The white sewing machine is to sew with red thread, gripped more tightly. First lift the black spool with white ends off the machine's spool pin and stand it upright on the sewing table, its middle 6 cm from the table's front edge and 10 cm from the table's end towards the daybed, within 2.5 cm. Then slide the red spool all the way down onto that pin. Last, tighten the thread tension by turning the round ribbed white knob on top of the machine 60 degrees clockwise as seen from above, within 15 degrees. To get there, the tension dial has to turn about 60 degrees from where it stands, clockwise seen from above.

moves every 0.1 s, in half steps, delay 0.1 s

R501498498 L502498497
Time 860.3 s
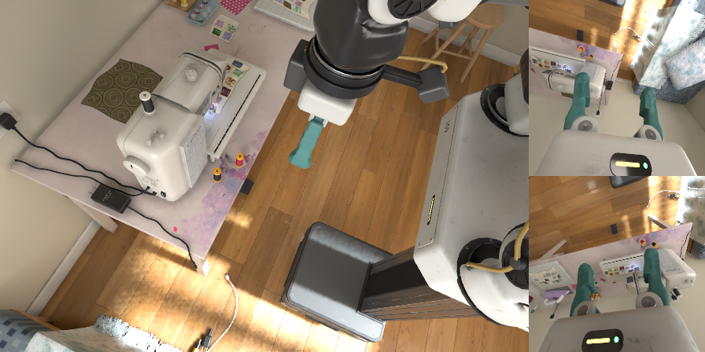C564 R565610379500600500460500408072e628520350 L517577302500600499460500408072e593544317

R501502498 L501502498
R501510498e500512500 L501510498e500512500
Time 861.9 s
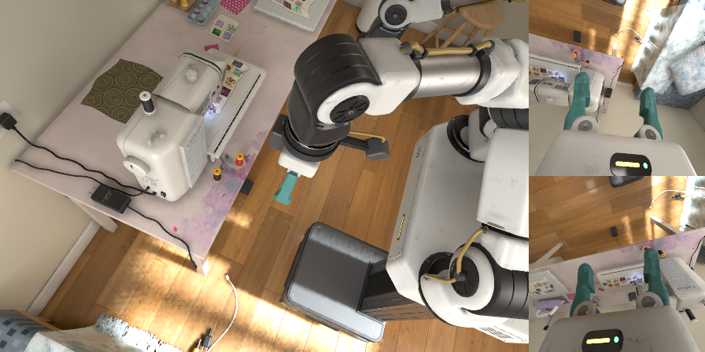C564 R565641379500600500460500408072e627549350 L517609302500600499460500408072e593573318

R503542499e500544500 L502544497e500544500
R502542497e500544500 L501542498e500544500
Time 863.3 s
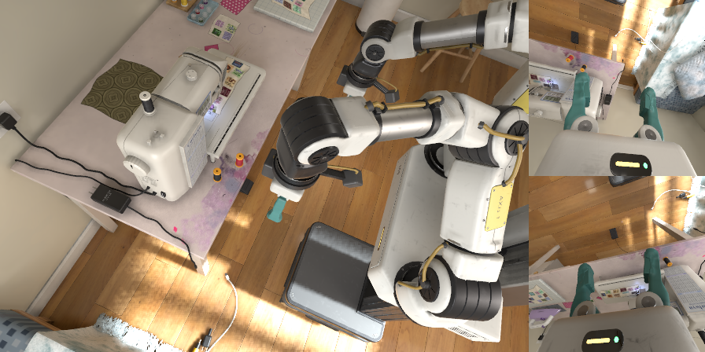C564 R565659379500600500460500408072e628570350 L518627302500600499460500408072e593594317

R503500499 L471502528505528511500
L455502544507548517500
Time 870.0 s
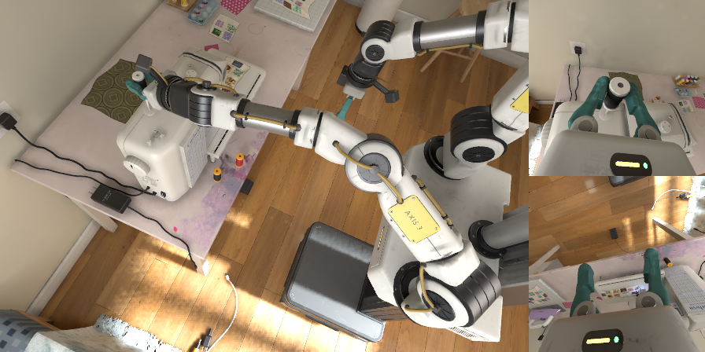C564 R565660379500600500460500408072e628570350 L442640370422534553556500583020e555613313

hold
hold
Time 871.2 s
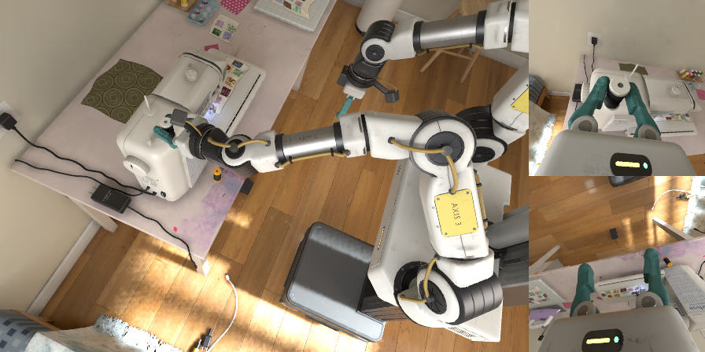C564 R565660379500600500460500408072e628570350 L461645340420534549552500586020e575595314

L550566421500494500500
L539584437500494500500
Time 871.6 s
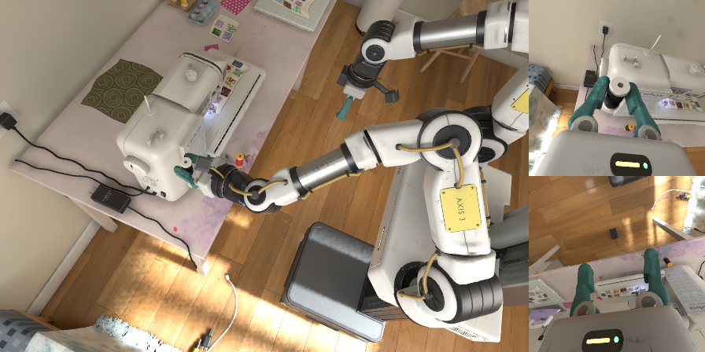C564 R566660379500600500460500408072e628570350 L469661327418534545548500588020e577601319

L513612482500492500500
L507614490500494500500
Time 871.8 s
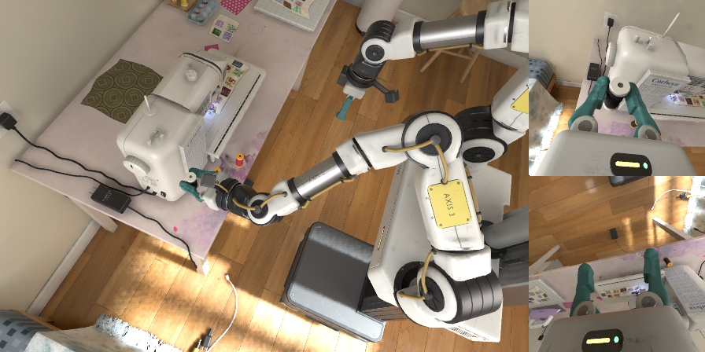C564 R565660379500600500460500408072e628570350 L471672325416534543546500589020e575609323

L503614495500496500500
L502612497500496500500
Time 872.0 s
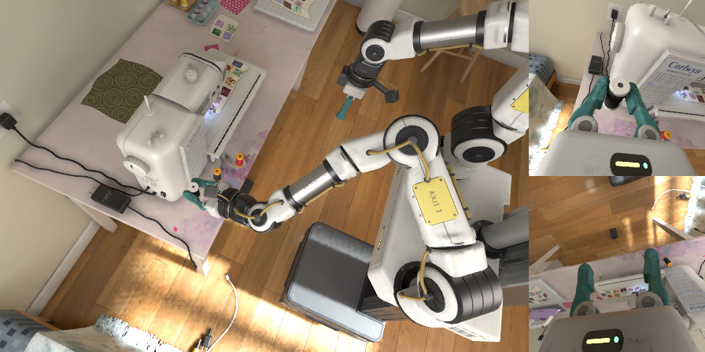C564 R565660379500600500460500408072e628570350 L471687324416534542544500590020e572618326

L502614497500496500500
L502614497
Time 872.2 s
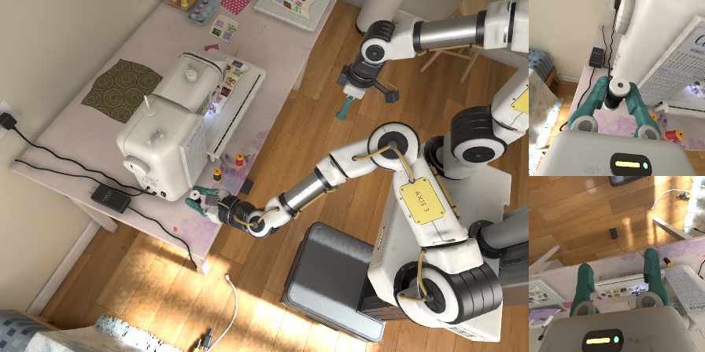C564 R565660379500600500460500408072e628570350 L471696324415534541543500590020e570628327

L503612499500498500500
L503610499e478580490
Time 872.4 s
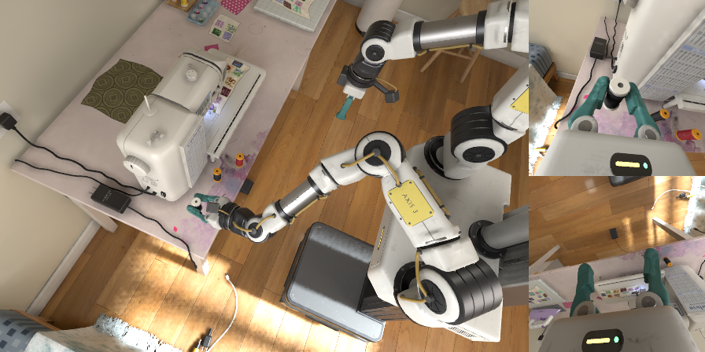C564 R565660379500600500460500408072e628570350 L471710324415534540543500590020e568637327

L503602499
L503582499
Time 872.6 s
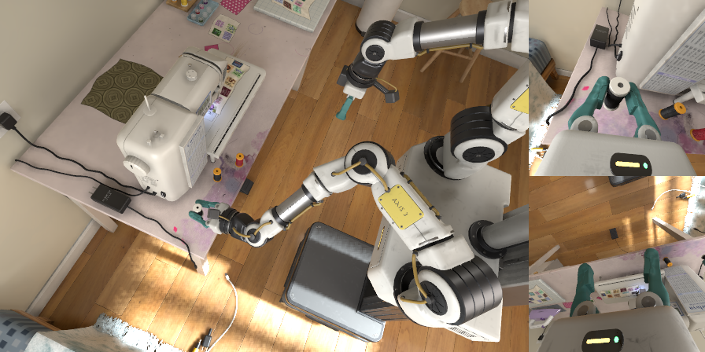C564 R565660379500600500460500408072e628570350 L471718324415534540542500591020e566645326

L502560501
L502536501
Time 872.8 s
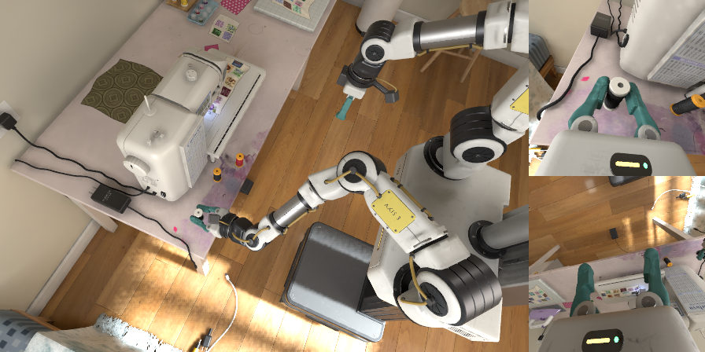C564 R565660379500600500460500408072e628570350 L471725324415534540542500591020e565650324

L503522499
hold
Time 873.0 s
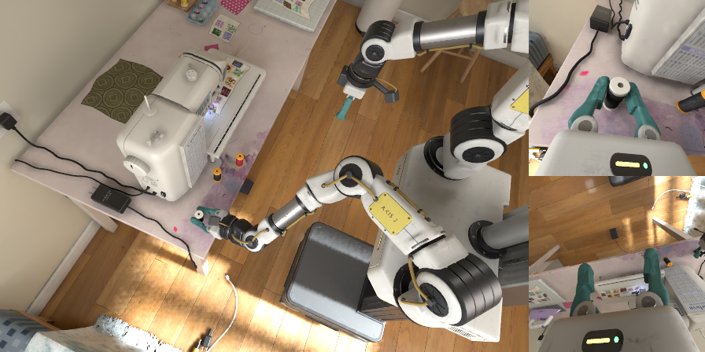C564 R565660379500600500460500408072e628570350 L471728324415534540542500591021e565652324

hold
hold
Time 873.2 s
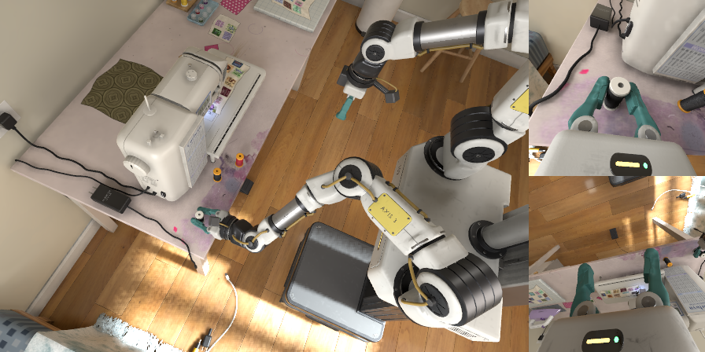C564 R566660379500600500460500408072e628570350 L471728324415534540542500591020e565653324

L501498498500500500500
hold
hold
hold
L501498498
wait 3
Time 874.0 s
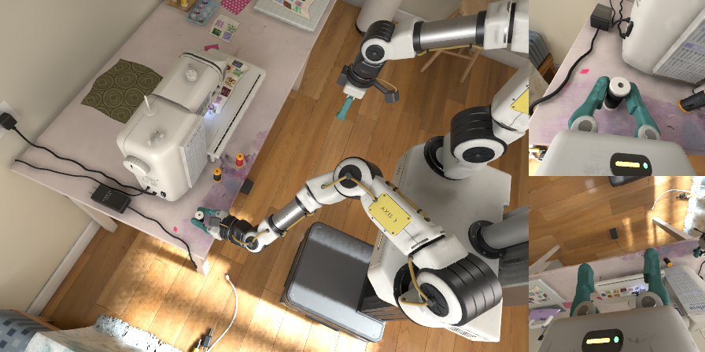C564 R565660379500600500460500408072e628570350 L471728324415534540542500591020e565653324

L501498498500500500532
hold
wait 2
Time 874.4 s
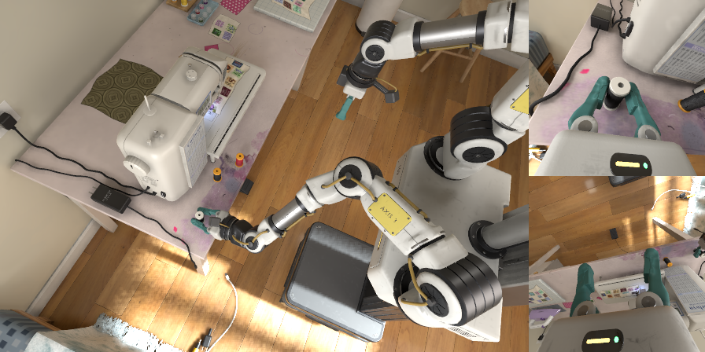C564 R565660379500600500460500408072e628570350 L471728324415534540542500591037e565653324

hold
hold
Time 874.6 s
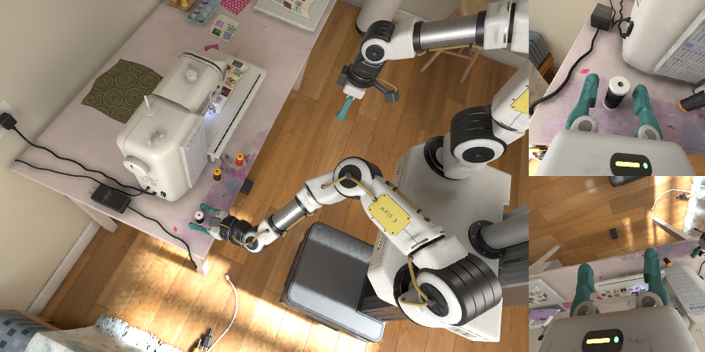C564 R565660379500600500460500408072e628570350 L471728324415534540542500591052e565653324

hold
L507490497
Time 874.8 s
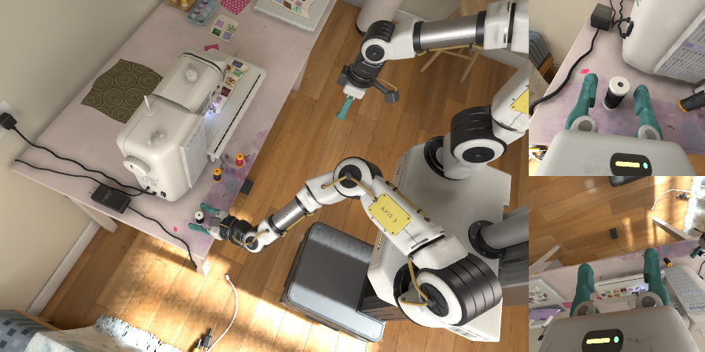C564 R565660379500600500460500408072e628570350 L471728324415534540542500591052e565653324

L519476494
L535456488
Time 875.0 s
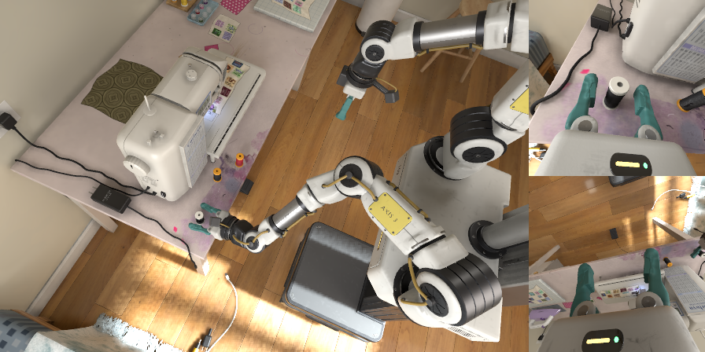C564 R565660379500600500460500408072e628570350 L472726323415534540542500591052e566651325

L551436479500502500500
L561432493500504500500
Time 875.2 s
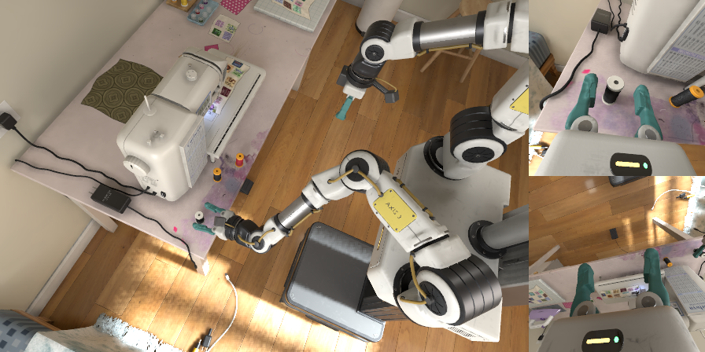C564 R565660379500600500460500408072e628570350 L477720322415534540543500590052e569646327

L567442520500506500500
L566460553500508500500
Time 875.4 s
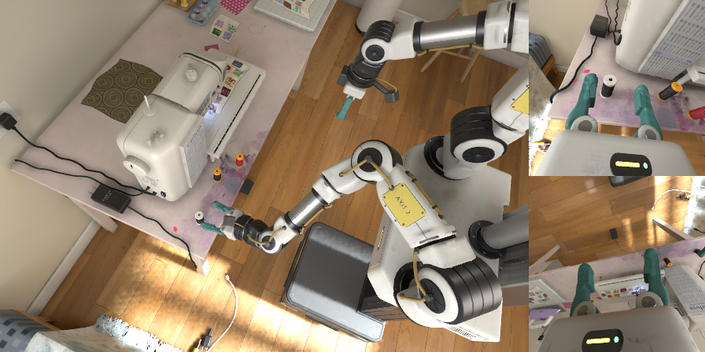C564 R566660379500600500460500408072e628570350 L484714323416534542544500590052e575640330

L564478579500510500500
L563490595500512500500
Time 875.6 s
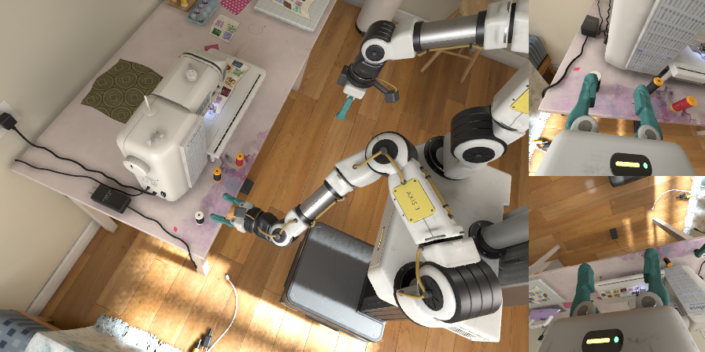C564 R565660379500600500460500408072e628570350 L490711331417534544547500588052e581636332

L561494598500514500500e555476509
L561494598502514501500e545478505
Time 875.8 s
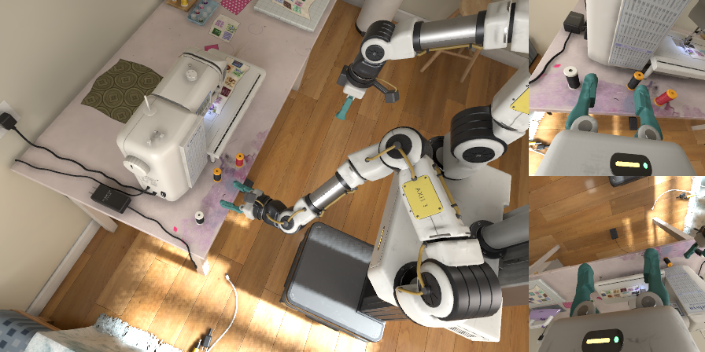C564 R565660379500600500460500408072e628570350 L498711343420535549553501585052e587634333

L558494599502512501500e547484503
L550504596500510500500
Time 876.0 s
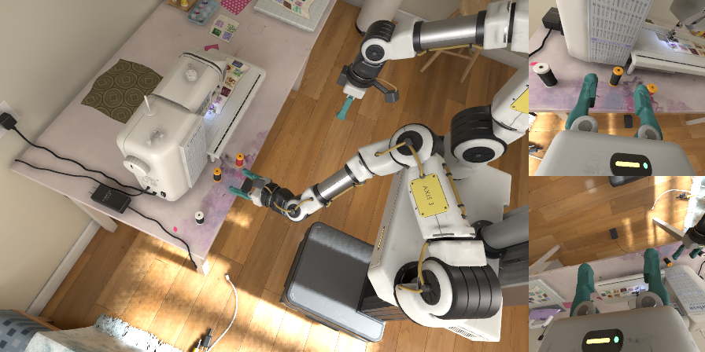C564 R565660379500600500460500408072e628570350 L502710351421534552555500584052e592632333

L538514592
L521524575500504500500
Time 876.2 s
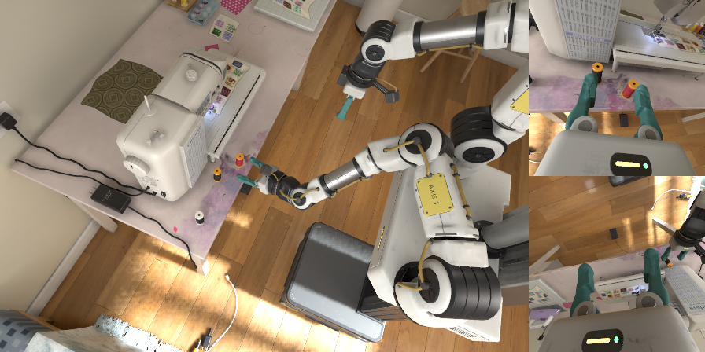C564 R566660379500600500460500408072e628570350 L507712363423534554557500582052e596633333

L501526547
L492520521
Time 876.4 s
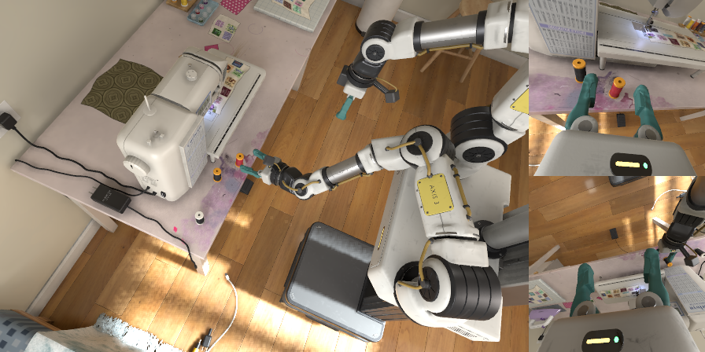C564 R566660379500600500460500408072e628570350 L507715367423534554558501582052e596636333

hold
hold
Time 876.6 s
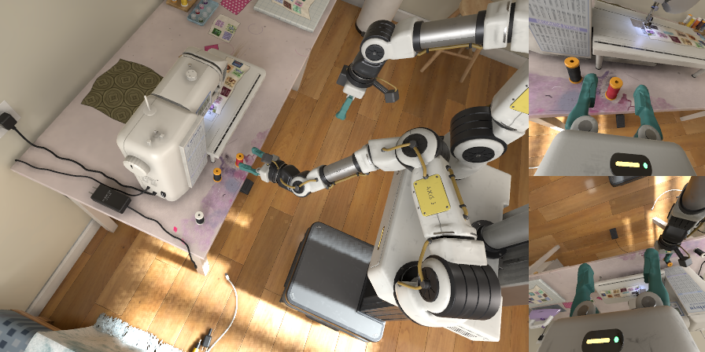C564 R565660379500600500460500408072e628570350 L506716368423534554558500582052e595637333

hold
hold
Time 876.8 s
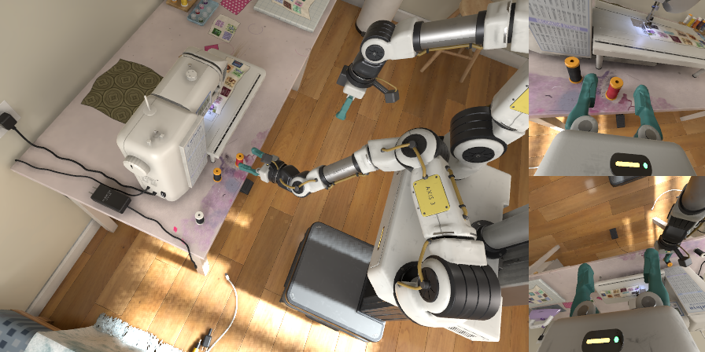C564 R566660379500600500460500408072e628570350 L506716367423534554558500582052e595637333

L492510504
L486522510
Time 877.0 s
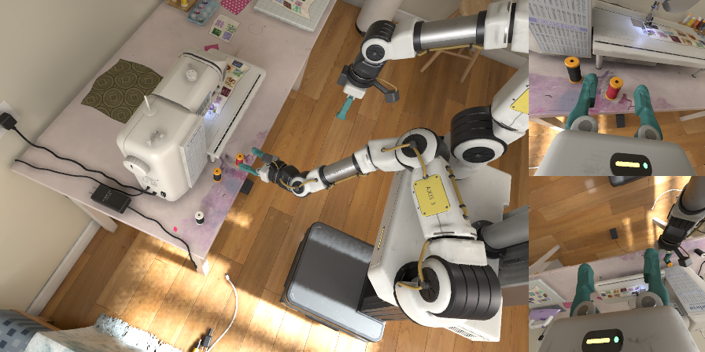C564 R566660379500600500460500408072e628570350 L505718368423534554558501582052e595638333

L480534515
L476538520
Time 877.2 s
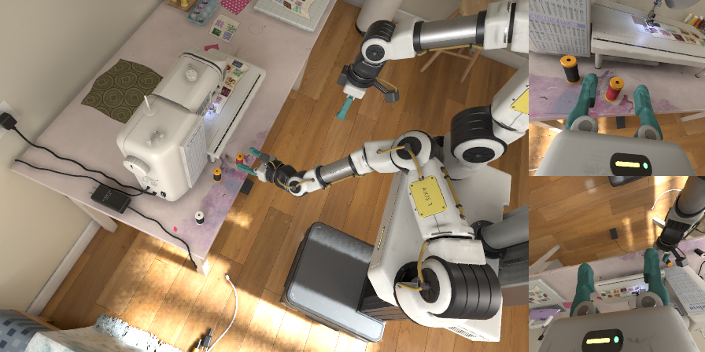C564 R565660379500600500460500408072e628570350 L503720370423534554558501582052e593642333

L479534517
L485526511
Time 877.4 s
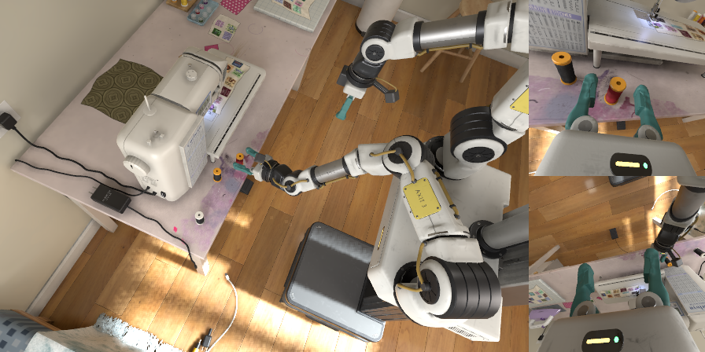C564 R565660379500600500460500408072e628570350 L500725372423534554558501582052e590646333

L490520508
L491514506
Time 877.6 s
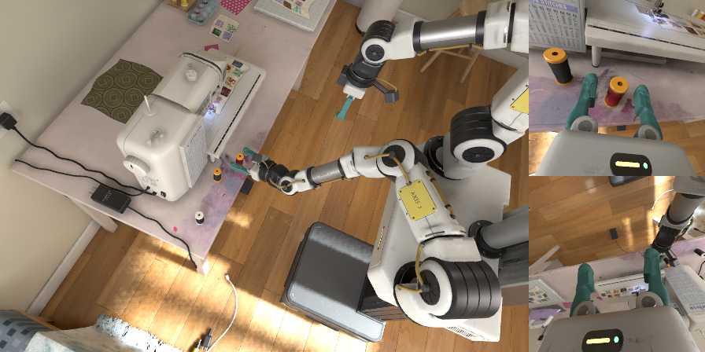C564 R566660379500600500460500408072e628570350 L499727373423534554558501582052e589649332

hold
L498502499
